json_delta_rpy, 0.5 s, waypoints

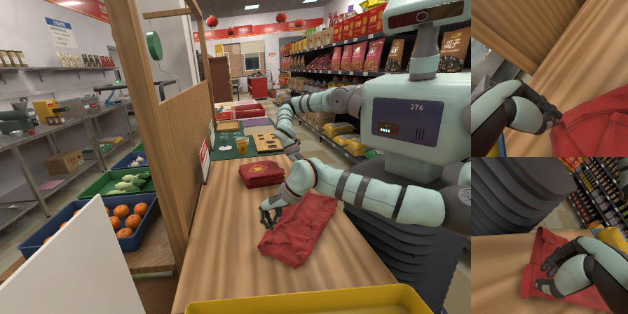R 264 -246 877, 0 -4 -100, -7 100 -4, 12, tips 13 27 104, 18 51 105, 3 52 105. L 538 -79 888, 0 0 -100, -78 62 0, 0, tips 11 -39 103, 19 -42 105, 2 -41 105. Base. Camera 841 373 1333, -39 -84 -37, -89 45 -10

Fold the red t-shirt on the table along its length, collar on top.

{"right": {"position": {"x": 12.7, "y": 2.1, "z": -0.7}, "grip": 0.16, "thumb": {"thumb_x": -0.6, "thumb_y": -0.3, "thumb_z": 0.1}, "index": {"index_x": 0.0, "index_y": 0.1, "index_z": 0.0}, "middle": {"middle_x": 0.0, "middle_y": 0.1, "middle_z": 0.0}}, "left": {"position": {"x": 0.1, "y": 0.0, "z": -0.3}, "thumb": {"thumb_x": 0.1, "thumb_y": 1.0, "thumb_z": 0.1}, "index": {"index_x": 1.0, "index_y": 0.0, "index_z": 0.0}, "middle": {"middle_x": -0.3, "middle_y": -1.2, "middle_z": 0.4}}, "base": {"forward": -11.1, "left": -2.7, "turn_left": 0.0}}
